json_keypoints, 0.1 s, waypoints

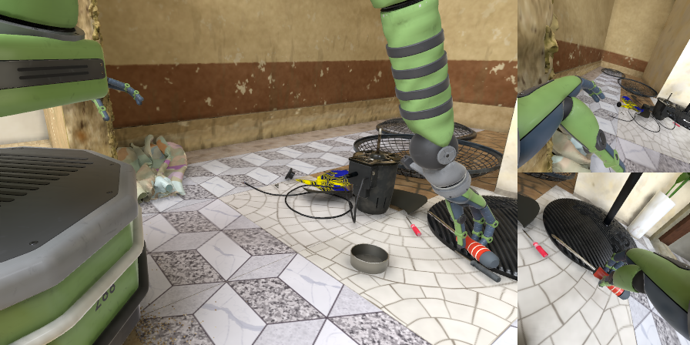R 354 -858 70, 0 -1 -100, 45 -89 1, 19, tips 21 67 141, 24 102 143, 6 100 144. L 569 -5 306, -1 -77 -64, -95 22 -24, 118, tips 15 27 141, 23 -110 144, 6 -110 144. Camera -341 -573 452, 93 17 -33, 18 -98 0
{"right": {"points": [354.4, -857.1, 190.2, 345.7, -840.7, 70.0, 363.1, -875.7, 70.3], "thumb": [20.9, 67.3, 140.8], "index": [23.7, 102.5, 143.5], "middle": [5.9, 100.3, 144.4]}, "left": {"points": [570.4, 87.3, 383.3, 503.3, 10.2, 289.8, 634.1, -19.7, 322.8], "thumb": [15.1, 27.5, 140.9], "index": [23.2, -110.2, 143.8], "middle": [6.1, -110.3, 143.7]}}

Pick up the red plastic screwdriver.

{"right": {"points": [364.5, -864.4, 210.2, 353.5, -846.6, 91.4, 367.1, -867.6, 89.6], "thumb": [23.4, 89.6, 129.7], "index": [23.1, 89.5, 144.2], "middle": [6.5, 86.8, 144.1]}, "left": {"points": [569.6, 87.1, 383.7, 502.7, 9.9, 290.2, 633.4, -20.0, 323.3]}}
